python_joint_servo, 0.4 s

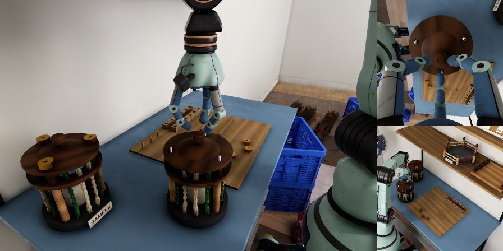R joints -32 -9 110 -6 70 55, 300 173 1035, -1 0 -100, 93 -37 -1, 34, tips 0 -26 145, 21 12 145, -22 12 145. Torso joints 154. Base. Camera 103 558 1258, 44 -77 -47, -87 -50 0
arm.servo_j([-0.558, -0.154, 1.918, -0.107, 1.220, 0.963])
arm.gripper.move(0.034)
arm.move_thumb(0.000, -0.026, 0.145)
arm.move_index(0.021, 0.012, 0.145)
arm.move_middle(-0.022, 0.012, 0.145)
torso.move(0.154)
base.move(0.000, 0.000, 0.000)

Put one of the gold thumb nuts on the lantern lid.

arm.servo_j([-0.439, -0.217, 1.969, -0.088, 1.219, 0.453])
arm.gripper.move(0.042)
arm.move_thumb(0.000, -0.029, 0.147)
arm.move_index(0.025, 0.015, 0.147)
arm.move_middle(-0.025, 0.014, 0.147)
